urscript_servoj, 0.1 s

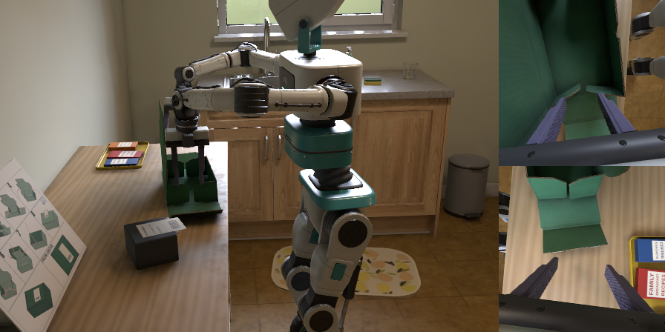R joints 99 68 -105 100 102 -67 -46, 486 -309 72, 15 28 -95, 96 -26 8, 95. L joints 102 29 -105 94 99 -79 -27, 480 115 82, 2 -1 -100, -100 0 -2, 64. Torso joints 393. Base. Camera 562 1748 727, -15 -93 -35, -98 17 -2
servoj([1.7238, 1.1808, -1.8259, 1.7465, 1.7777, -1.1752, -0.8062]) # right
rq_move(66) # right
servoj([1.7717, 0.4987, -1.8313, 1.6420, 1.7282, -1.3857, -0.4657]) # left
rq_move(127) # left
set_torso([0.393])
set_base([0.000, 0.000, 0.0000])

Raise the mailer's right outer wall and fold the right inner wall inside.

servoj([1.7217, 1.1739, -1.8249, 1.7361, 1.7806, -1.1766, -0.8089]) # right
servoj([1.7564, 0.4907, -1.8408, 1.6277, 1.7254, -1.3813, -0.4721]) # left
set_base([0.000, 0.000, -0.0001])
